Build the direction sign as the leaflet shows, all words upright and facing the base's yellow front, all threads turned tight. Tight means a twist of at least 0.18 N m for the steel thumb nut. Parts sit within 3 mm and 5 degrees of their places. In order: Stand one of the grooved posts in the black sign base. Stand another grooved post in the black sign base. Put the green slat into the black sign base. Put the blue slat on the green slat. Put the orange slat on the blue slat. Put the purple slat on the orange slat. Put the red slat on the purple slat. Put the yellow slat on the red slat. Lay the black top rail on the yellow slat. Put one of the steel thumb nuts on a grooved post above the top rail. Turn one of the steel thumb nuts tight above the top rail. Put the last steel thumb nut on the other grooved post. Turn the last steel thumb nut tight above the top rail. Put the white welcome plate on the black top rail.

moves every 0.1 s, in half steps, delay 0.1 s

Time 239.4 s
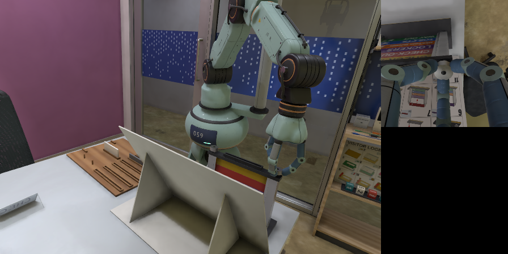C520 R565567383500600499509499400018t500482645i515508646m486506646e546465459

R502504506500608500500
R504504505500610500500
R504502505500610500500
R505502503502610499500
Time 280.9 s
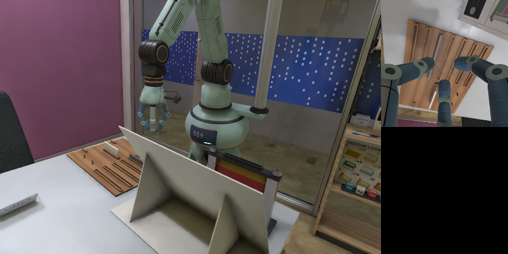C520 R470568446501600499420500440032t500476647i521512647m479512646e507443493

R418538554502490501500
R421540551501490502500
R421542551501490502500
R421544551501490502500
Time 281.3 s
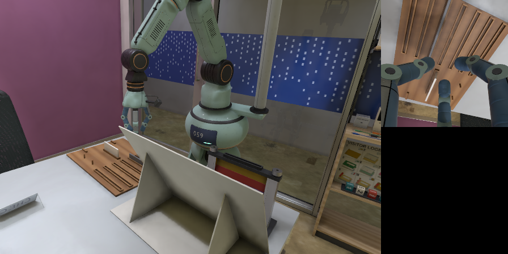C520 R453576458501600500425500434032t500476647i521512647m479512646e495449492

R421544551501490502500
R420544549501490502500
R422542549501490502500
R426540548500492500500
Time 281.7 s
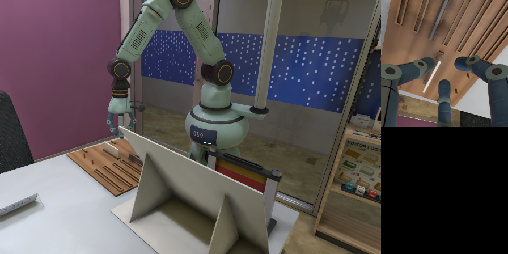C520 R435586469501600500431500428032t500476647i521512647m479512646e482457494

R435536543500492500500
R453528532501494502500
R470516519
R486508508501498502500
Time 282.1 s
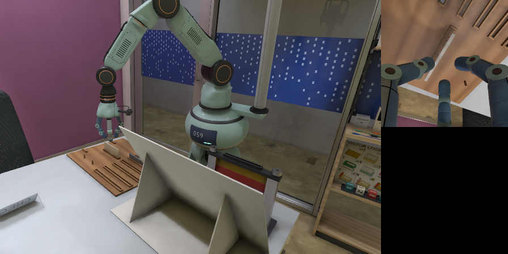C520 R423593477501600500434500425032t500476647i521512647m479512646e474463496

hold
hold
hold
R501516504t500503499i497498499m503499499
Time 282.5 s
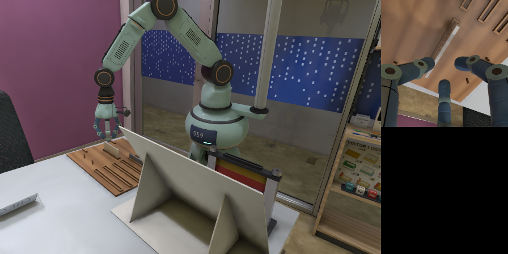C520 R422593478500600500435500424032t500476647i521512647m479512646e473464496

R502532506501502502500t500508497i490494496m510494496
R502538506t500503499i496498499m504498499
R502534501t500508497i491495496m509494496
R502530501t500497501i504502502m496502502
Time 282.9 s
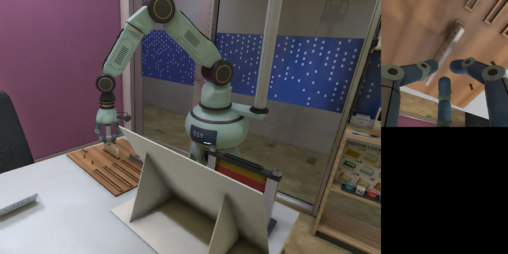C520 R422601479500600500434500425017t500483645i514508644m486508644e470468495

R501526502t500496502
R500516500
hold
R500500500
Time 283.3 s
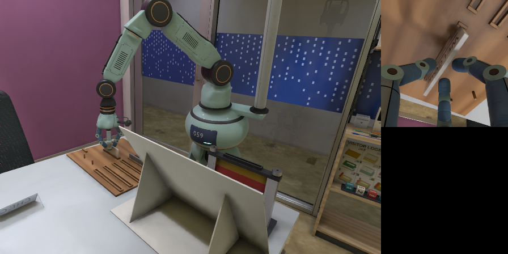C520 R422604479499600500434500425026t500479646i518510646m482510646e469470494

Rt500505500i496498500m503498500
hold
Rt500505500i496498500m503498500
Rt500505500i496498500m504498500
Rt500505500i496498500
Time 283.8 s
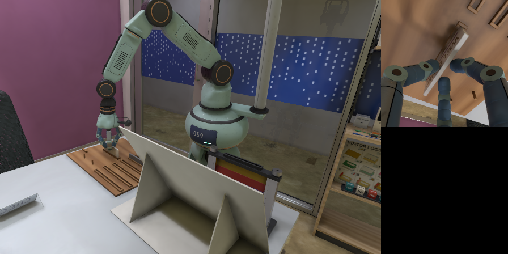C520 R422604479499600500434500425017t500484647i514508646m485508646e469470494

Rt500505500i496498500m504498500
Rt500500499i496498500m504498500
Rt500499500i496497500
Ri495497500m504497500
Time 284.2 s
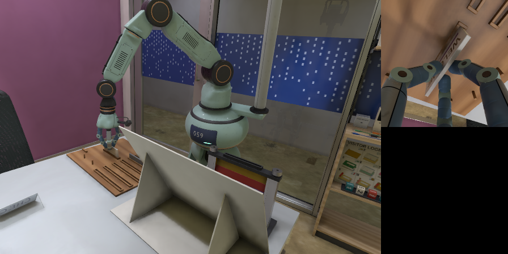C520 R422604479499600500434500425010t500487647i511507647m489507647e469470494

Ri495496500m504497500
Ri495496499m504497500
Rt500502499i498498499m501499499
Rt500510495i490494493m509495494
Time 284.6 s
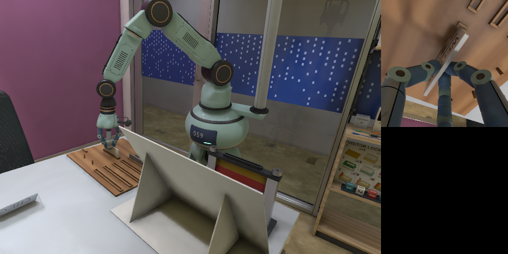C520 R422604479499600500434500425006t500485647i507504648m492505647e469470494

Rt500517491i482489486m517490487
Rt500521488i477486481m523487482
Ri479486483
Rt500519489i478486482m521487484
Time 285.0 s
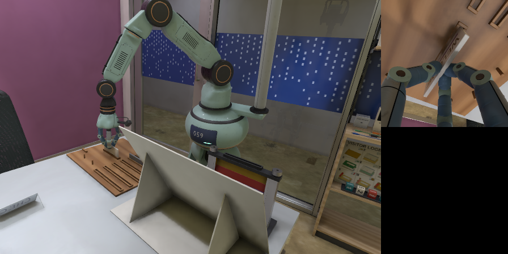C520 R422604479499600500434500425001t500488646i505504646m494504645e469470494

hold
hold
R500486500
R500470500
R500454500
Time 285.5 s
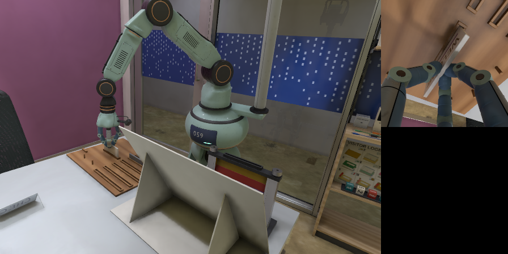C520 R422601479499600500434500425001t500488646i505504646m494504645e470468495

R500444500
R500424500
R500406500
R500398500
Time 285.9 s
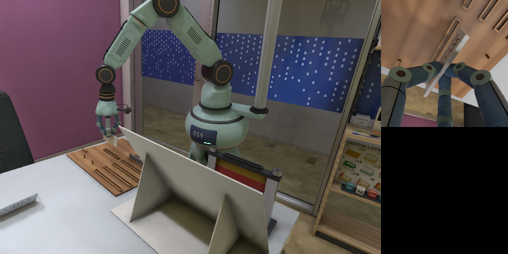C520 R422585479499600500434499425001t500488646i505504646m494504645e478458498

R499396498
R499396498
R501396498499498498500
R514398490
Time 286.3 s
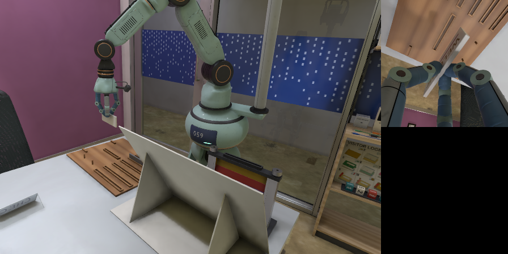C520 R422562479499600500435499424001t500488646i505504646m494504645e488448503

R530406479
R552430465
R569454451502498499500
R580476444
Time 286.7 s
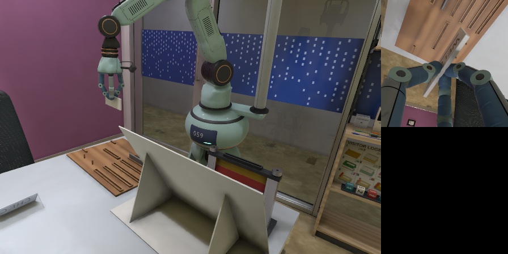C520 R433546471499600500435500424001t500488646i505504646m494504645e501441505

R585492441
R587500440
R587500440
R585500441
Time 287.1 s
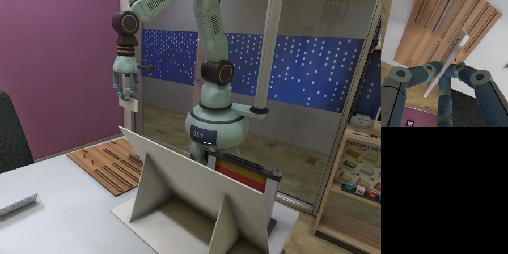C520 R451545459499600501436500423001t500488646i505504646m494504645e510438504

R587500440498498499500
R585502441
R585502441
R585500441
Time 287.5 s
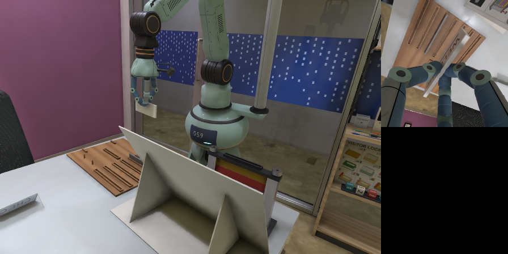C520 R470546446499600500436499423001t500488646i505504646m494504645e516437503

R587500440499498498500
R589502440
R587502440
R585500441
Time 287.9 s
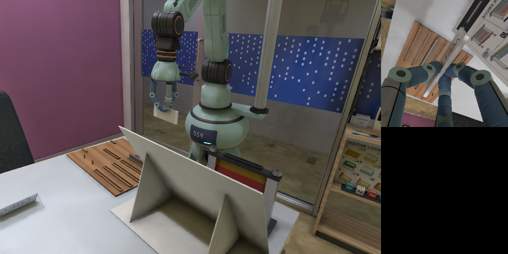C520 R489546433499600501437500422001t500488646i505504646m494504645e520437499

R585500441
R587502440
R587502438499498498500
R587502438
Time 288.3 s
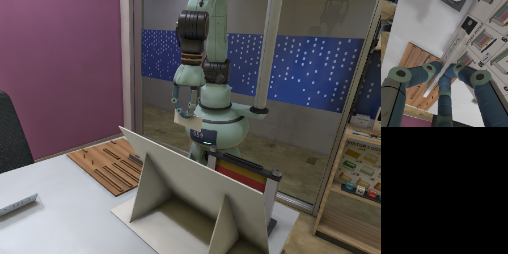C520 R508546420499600501437500422001t500488646i505504646m494504645e524439492

R587502440
R585500441
R587500440
R587502440498498501500
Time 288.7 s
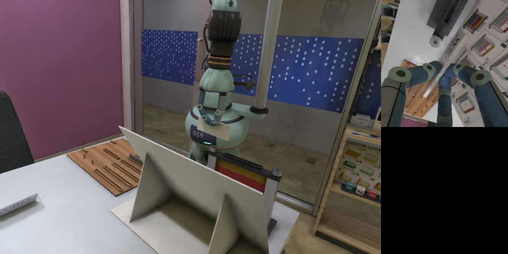C520 R527546407499600501437500422001t500488646i505504646m494504645e529444483

R585504441
R583510441
R575520448
R549532468499498498500
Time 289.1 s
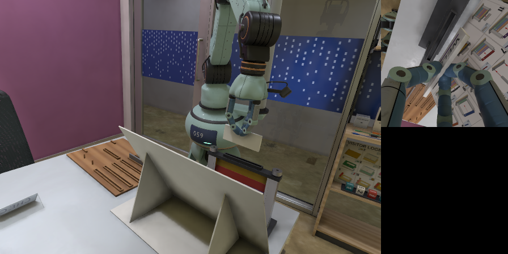C520 R545548394499600501438500422001t500488646i505504646m494504645e536450472

R521538486
R503526497
hold
hold
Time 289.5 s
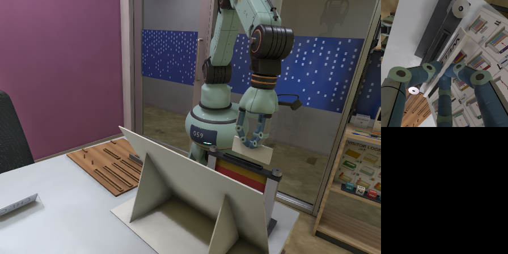C520 R548554392499600500439500421001t500488646i505504646m494504645e537453469

hold
R493504510499500496500
R488508522498498492500
R485508527497498490500
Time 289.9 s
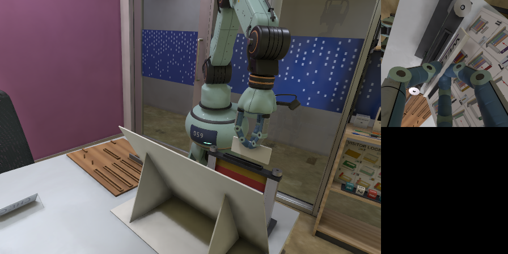C520 R546554394502600499439501421001t500488646i505504646m494504645e536452471

R486510525497498490500
R490512515
R494512508
R499508502
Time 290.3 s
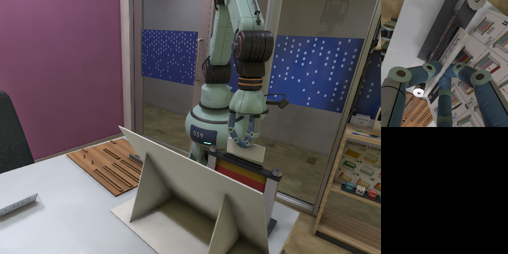C520 R544557398507600498440502420001t500488646i505504646m494504645e534450473

hold
R500500500
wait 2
R500502500
R500504500
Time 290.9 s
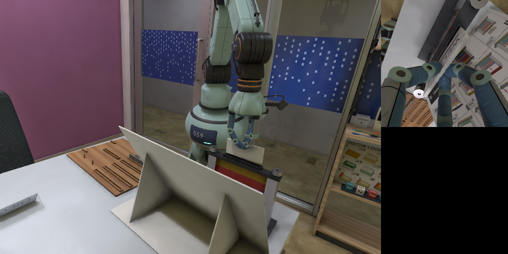C520 R544557398506600498440502420001t500488646i505504646m494504645e534450473

R500506500
R500506500
R500506500
R498506501
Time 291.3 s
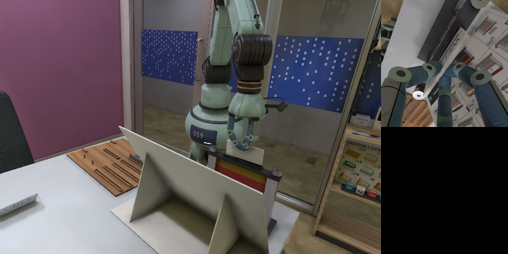C520 R544559398506600498440502420001t500488646i505504646m494504645e534450473

R497504503
R497502503
R498504501
R502506499503498503500
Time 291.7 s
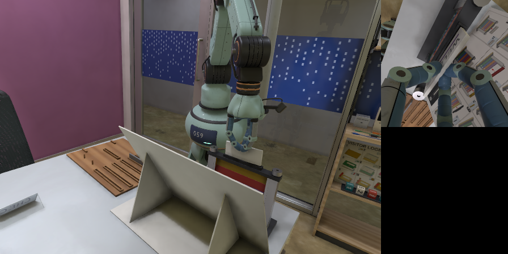C520 R544560398506600498440502420001t500488646i505504646m494504645e534450472

R504506499504498505500
R503504497504500505500
R501504498503500503500
R501504498
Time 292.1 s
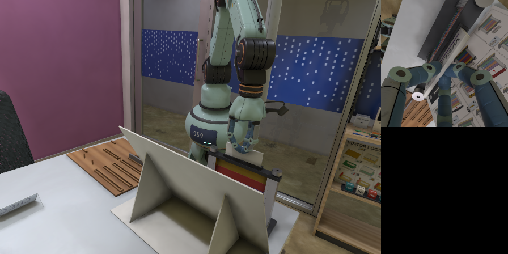C520 R544561398503600501441503420001t500488646i505504646m494504645e535452471

R502502499501500502500
hold
hold
hold
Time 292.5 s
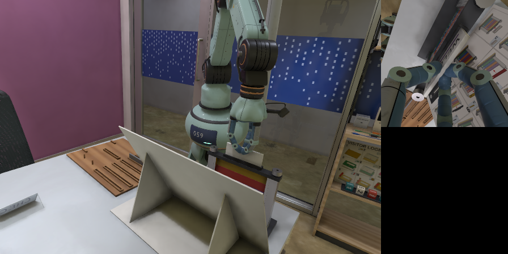C520 R544561398502600501440502420001t500488646i505504646m494504645e535452470

Rt500510495i488493492m511493493
Rt500499500i499500500m501500500
Rt500498500i502501500m498501500
Rt500496500i503502500m497502500
Rt500491500i512506500m490505500
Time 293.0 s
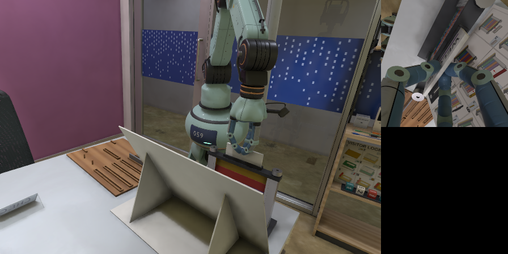C520 R544561398502600501440502420007t500484647i507506646m492506646e535452470

Rt500484500i517509500m485508501
Rt500490500
Rt500496500i509504500
Rm496502500
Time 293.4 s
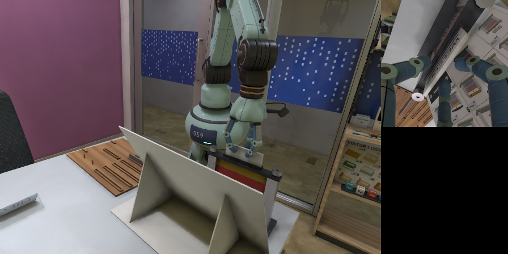C520 R544561398502600501440502420038t500471647i522514646m478513647e535452470

hold
R500488500
R500462500
R500434500
